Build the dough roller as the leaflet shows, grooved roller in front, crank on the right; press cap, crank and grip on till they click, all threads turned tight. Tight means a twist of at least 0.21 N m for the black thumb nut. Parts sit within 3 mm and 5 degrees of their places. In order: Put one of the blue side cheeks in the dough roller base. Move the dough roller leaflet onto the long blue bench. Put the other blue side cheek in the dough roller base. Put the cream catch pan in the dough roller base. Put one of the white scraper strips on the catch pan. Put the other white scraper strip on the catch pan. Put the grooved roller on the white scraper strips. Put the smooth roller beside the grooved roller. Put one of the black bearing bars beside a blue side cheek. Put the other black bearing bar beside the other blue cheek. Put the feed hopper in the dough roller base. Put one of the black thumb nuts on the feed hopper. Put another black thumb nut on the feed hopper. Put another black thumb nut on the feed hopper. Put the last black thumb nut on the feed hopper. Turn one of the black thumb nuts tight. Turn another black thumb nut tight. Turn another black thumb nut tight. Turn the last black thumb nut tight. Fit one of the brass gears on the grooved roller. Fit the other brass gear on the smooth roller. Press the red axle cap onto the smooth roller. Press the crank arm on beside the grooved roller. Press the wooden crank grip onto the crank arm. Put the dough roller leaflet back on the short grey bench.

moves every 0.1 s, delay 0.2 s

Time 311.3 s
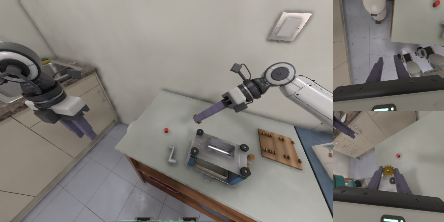C546 R531586318424566499554563556039e623558258 L425590301500600500598500481037e367525252 E500546

R505497498498502504500
hold
hold
hold
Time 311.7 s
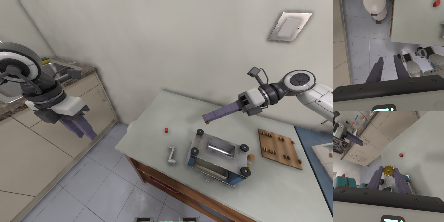C546 R535584317419559499551570550039e626557253 L425590301500600500598500481037e367525252 E500546

B500500496
B500500485
B500500469
R502500499 L501500500 B500500454
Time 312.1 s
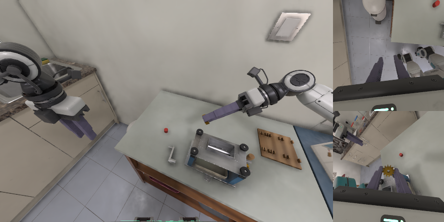C546 R535584317420560499551570550039e626558253 L425590301500600500598500481037e368525252 E500546

L501500501 B500500443
L501500501 B500500436
R500500500 B500500433
B500500435
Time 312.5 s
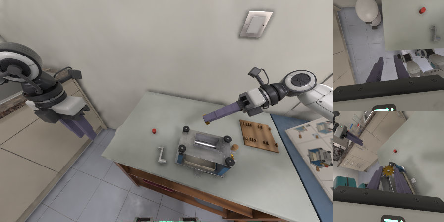C546 R535584316420559499551570550039e627557253 L425590301500600500598500481037e368525252 E500546

B500500440
B500500448
B500500461
R499500500 B500500476
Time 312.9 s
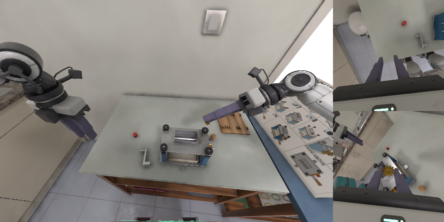C546 R535584316419559499551570550039e626557253 L425590301500600500598500481037e368525253 E500546

L499500499
R498500500
hold
hold
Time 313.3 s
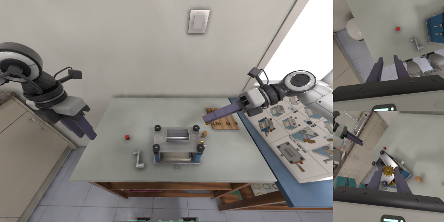C546 R535584316420559499551570550039e626557253 L425590301500600500598500481037e368525252 E500546

hold
R506504499498502504500
R511509498494505508500
R515518496489507515500
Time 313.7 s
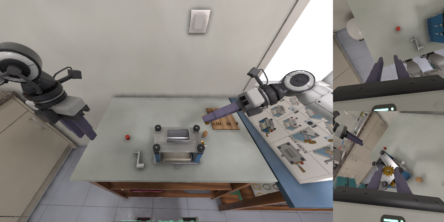C546 R536585316418558499550572549039e627558252 L425590301500600500598500481037e368525252 E500546

R517528495484508521500
R519533494481508525500
R519535493480507526500
R514533494481505523500e482542495
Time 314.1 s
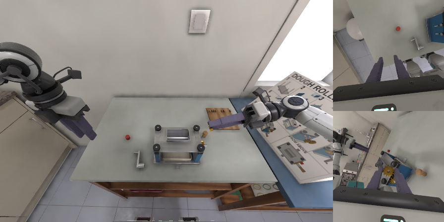C546 R543596314405531499529592524039e628564243 L425590301500600500598500481037e367525252 E500546

R507528495484502519500e476545499
R499519496489500512500e480531501
R495510498495500506500e488516501
Re495507500
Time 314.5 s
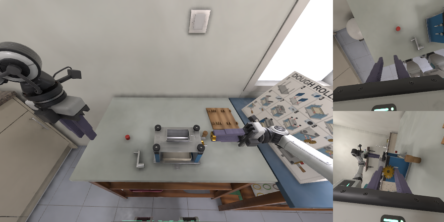C546 R547609312400501500501600500039e619580242 L425590301500600500598500481037e367525252 E500546

R498500500
hold
hold
R497500500
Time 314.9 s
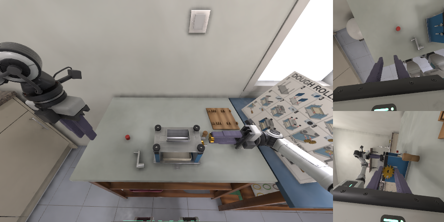C546 R546609312400500500500600499039e618582242 L425590301500600500598500481037e368525252 E500546

R494500500e496505500
R490500500499499500500e493509499
R487500500
R487500500
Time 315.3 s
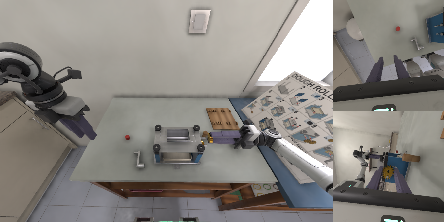C546 R544610312400500499500600498039e616584241 L425590301500600500598500481037e368525252 E500546

R490499500
R493499500
R496500500
R498500500
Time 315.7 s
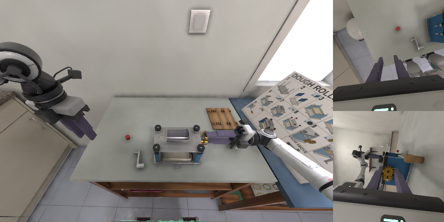C546 R539610312400500499500600498039e615586241 L425590301500600500598500481037e367525252 E500546

hold
hold
R499500500495499500500
R498500500491499500500
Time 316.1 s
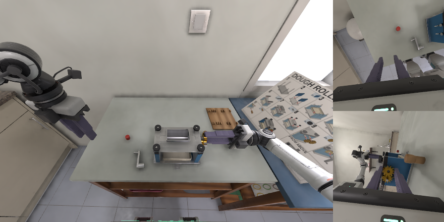C546 R538610312400500499500600498039e615586241 L425590301500600500598500481037e368525252 E500546

R495500500491500500500e497504499
R493500500492501500500e495507497
R493500500
R495500500
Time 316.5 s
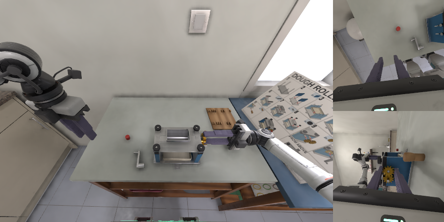C546 R536610312400500499500599485039e614587241 L425590301500600500598500481037e368525252 E500546

R497500501499500500500
hold
hold
R500500500
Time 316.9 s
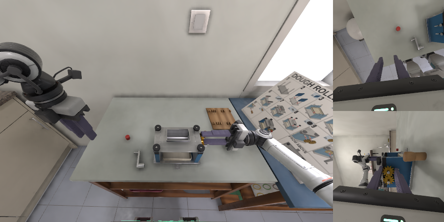C546 R535610312400500499500599483039e614588241 L425590301500600500598500481037e368525252 E500546

hold
R499500500
R497500500
R496500500
R496500500
hold
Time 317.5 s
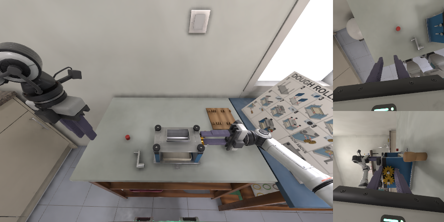C546 R534610312400500499500599483039e613588241 L425590301500600500598500481037e368525252 E500546

hold
hold
R500500500500500500510
R500500500500500500508
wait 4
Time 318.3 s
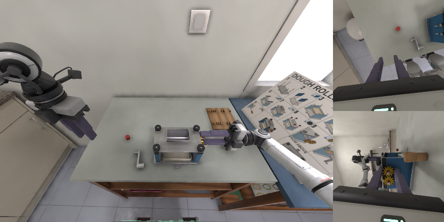C546 R533610312400500499500599483047e613588241 L425590301500600500598500481037e368525252 E500546

R505500500
R515500500
R517500500
hold
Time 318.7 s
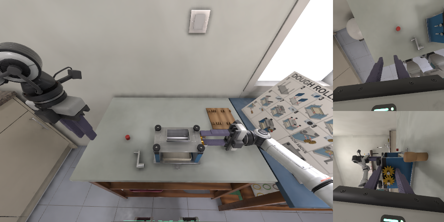C546 R535610312400500499500599483047e614587241 L425590301500600500598500481037e368525252 E500546

R501499500
hold
hold
hold
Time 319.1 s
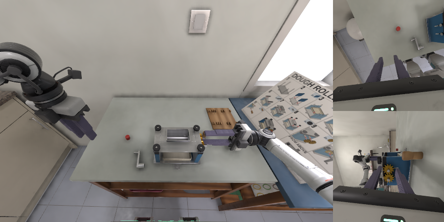C546 R539610312400500499500599483047e614587241 L425590301500600500598500481037e368525252 E500546

R505497500
R511492500501500500500
R516480498503500500500
R518469497507500499500
R512463498516500496500e512488489
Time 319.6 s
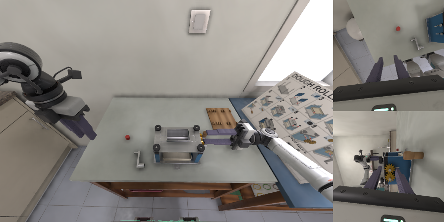C546 R542607312400500499500599484047e617584240 L425590301500600500598500481037e368525252 E500546

R503462499526501494491
R493465500534500493500
R484469501538499492500
R477474502540498491500
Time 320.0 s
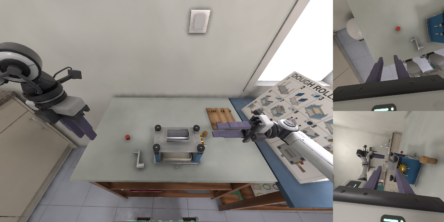C546 R545590311400507501507599515046e622579236 L425590301500600500598500481037e368525252 E500546

R472479503540497490500e499500505
R467484504539496490500e496502511
R465489504539494489500
R464493503538493489500
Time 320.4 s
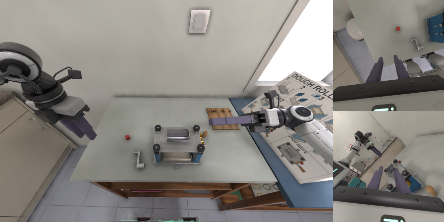C546 R534580312402520506518569570038e621579238 L425590301500600500598500481037e368525252 E500546

R463495503538492488500
R463497504538491488500
R463499504537490487500
R463500503536488486500
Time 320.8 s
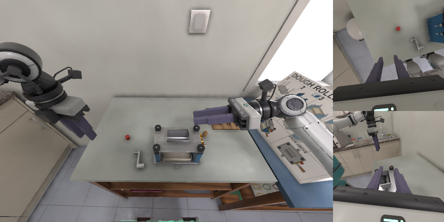C546 R518577313406533510515514598038e615583248 L425590301500600500598500481037e368525252 E500546

R463501503535487486500
R463503504535486486500
R463503504535485486500
R464505503534483485500
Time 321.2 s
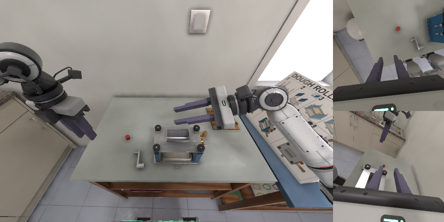C546 R501577315412545514493458590038e606584262 L425590301500600500598500481037e368525252 E500546

R464507503533482484500
R464509504532482484500
R465511503531481484500
R466514503531479483500
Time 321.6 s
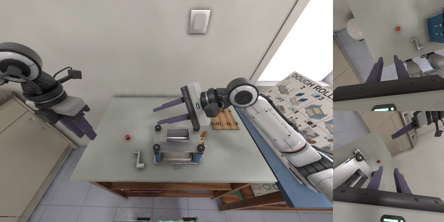C546 R484580316420557518458425551038e593580276 L425590301500600500598500481037e368525252 E500546

R468517503530478483500
R471522503528477483500
R474526503527476482500
R477529502527475482500
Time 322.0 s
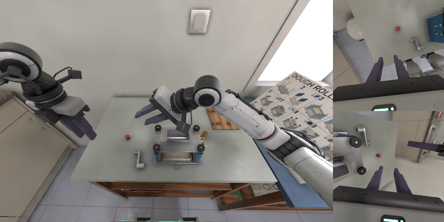C546 R469587317429567522431428496038e581574286 L425590301500600500598500481037e368525252 E500546

R481532502526474482500
R484535502524473481500
R486536502523473481500
R486534503520476484500
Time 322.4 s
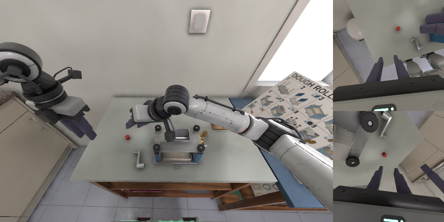C546 R459601318440576525427462443038e570568292 L425590301500600500598500481037e368525252 E500546

R487531504515480487500
R490523504509487491500
R494513503504494496500
R497505501502498499500
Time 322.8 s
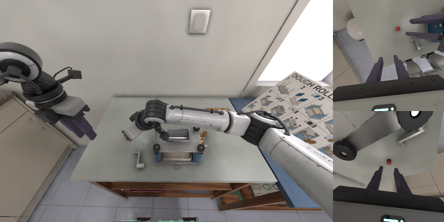C546 R453615320450582528447497415038e561566294 L425590301500600500598500481037e368525252 E500546

R499502500
hold
hold
R496506501
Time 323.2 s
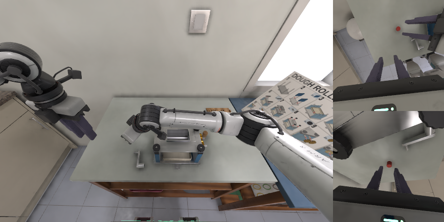C546 R452618320451582529450501413038e560566294 L425590301500600500598500481037e368525252 E500546

R492513503499500500500
R488520506
R486524508
R488519506
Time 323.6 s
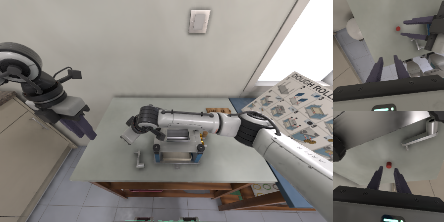C546 R450622322451582528450500413038e557568293 L425590301500600500598500481037e368525252 E500546

R493511504
hold
R499501500
hold
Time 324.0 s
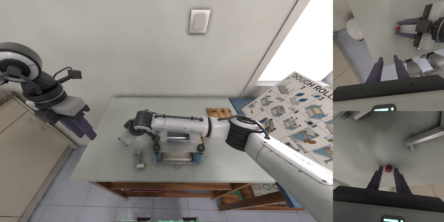C546 R445629324451582528450500413038e553570292 L425590301500600500598500481037e368525252 E500546

hold
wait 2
R500500500500501500462
hold
R500500500
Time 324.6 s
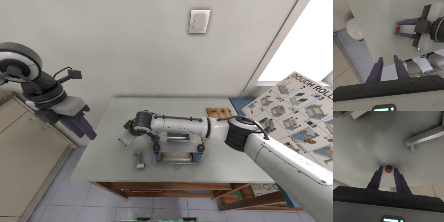C546 R445629324451582528450500414038e552570292 L425590301500600500598500481037e368525252 E500546

hold
hold
hold
hold
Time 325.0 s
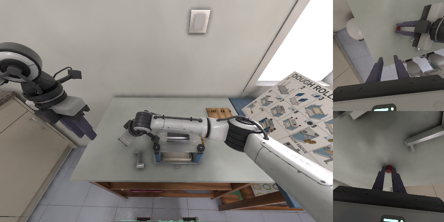C546 R445629324451582529450500414021e552570292 L425590301500600500598500481037e368525252 E500546

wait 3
R501493500499500501500
R503484499497502502500
R509471498492509505500
R516459498486515508500
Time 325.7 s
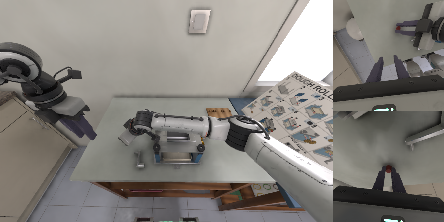C546 R446625324450582528448497414021e554569292 L425590301500600500598500481037e368525252 E500546

R522451497480520511500
R526449496475524513500e528499499
R531450495473525514500
R535453495472525513500
